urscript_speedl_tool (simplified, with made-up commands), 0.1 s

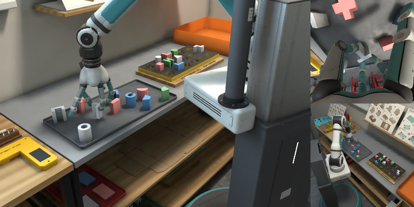R -218 557 1017, 0 100 0, 93 0 -36, 39, tips 0 -27 147, 108 -35 134, 16 23 147, -16 23 146, -108 -35 133. Base. Camera 1410, -1 48 88, 100 2 0

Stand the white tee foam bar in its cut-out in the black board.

speedl(in_tool([-0.001, -0.005, -0.133, 0.00, 0.00, 0.00]), a=5)
rq_move(198)
set_thumb([0.000, 0.000, 0.000])
set_index([0.000, 0.000, 0.000])
set_middle([0.000, 0.000, 0.000])
set_ring([0.000, 0.000, 0.000])
set_little([0.000, 0.000, 0.000])
set_base([0.000, 0.000, 0.00])
